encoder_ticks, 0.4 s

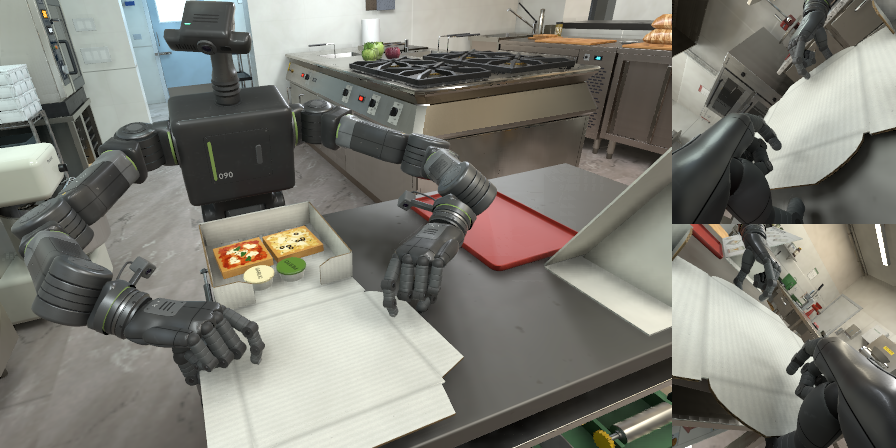R joints 91 29 -66 54 119 -49 -64, 741 -111 869, 34 38 -86, 32 82 48, 39, tips 15 10 115, 15 84 116, 6 44 74, -10 40 66, -21 39 60. L joints 92 34 -68 59 117 -48 -60, 734 146 877, 35 -32 -88, -36 82 -44, 39, tips 15 -10 116, 15 -84 116, 6 -44 75, -10 -40 66, -21 -39 60. Torso joints 144. Base. Camera 1168 -99 1279, -85 28 -46, 34 94 -6
3080,2381,1301,2664,3407,1491,1315,39,15,10,115,15,84,116,6,44,74,-10,40,66,-21,39,60,3098,2440,1277,2719,3381,1497,1365,39,15,-10,116,15,-84,116,6,-44,75,-10,-40,66,-21,-39,60,144,0,0,2048

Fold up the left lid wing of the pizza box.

3098,2385,1277,2667,3427,1497,1319,39,15,10,115,15,84,116,6,44,75,-10,40,66,-21,39,60,3094,2436,1279,2713,3382,1499,1358,40,15,-10,116,15,-84,116,6,-44,75,-10,-40,67,-21,-39,60,144,0,0,2048
